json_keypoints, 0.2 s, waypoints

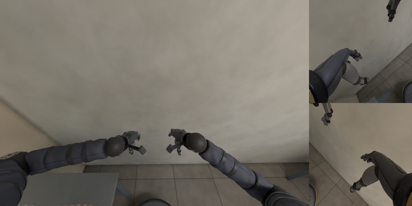R 420 -136 251, 0 0 -100, 97 26 0, 96, tips 15 -12 123, 21 106 124, 4 106 125, -13 107 122, -28 104 102. L 420 96 252, 0 0 -100, -97 26 0, 68, tips 15 -5 124, 24 -88 125, 6 -88 125, -10 -40 66, -21 -39 60. Base. Head -3 42. Camera 134 -5 828, 75 -4 -67, -5 -100 0
{"right": {"points": [420.1, -135.7, 371.4, 364.1, -150.7, 251.4, 476.2, -120.9, 251.5], "thumb": [15.0, -12.1, 123.1], "index": [21.1, 105.7, 124.2], "middle": [4.0, 106.3, 125.3], "ring": [-12.5, 106.7, 121.6], "little": [-28.2, 104.4, 102.2]}, "left": {"points": [419.8, 95.2, 372.0, 377.5, 107.0, 252.0, 462.7, 84.2, 252.1], "thumb": [15.1, -5.0, 124.5], "index": [24.1, -87.9, 125.2], "middle": [6.0, -88.4, 125.4], "ring": [-9.7, -39.8, 66.0], "little": [-21.0, -38.7, 59.8]}, "base": [0.0, 0.0, 0.000], "head": [-0.048, 0.729]}

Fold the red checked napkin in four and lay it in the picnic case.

{"right": {"points": [420.4, -135.0, 371.5, 364.4, -150.1, 251.5, 476.5, -120.3, 251.5], "thumb": [14.9, -12.0, 123.1]}, "left": {"points": [419.8, 96.1, 371.8, 377.1, 107.9, 251.7, 462.9, 84.9, 251.8], "thumb": [15.1, -5.1, 124.5], "index": [24.2, -88.8, 125.2], "middle": [6.0, -88.6, 125.4], "ring": [-9.8, -39.9, 65.7], "little": [-21.2, -39.1, 59.5]}, "base": [0.2, 0.0, 0.056]}
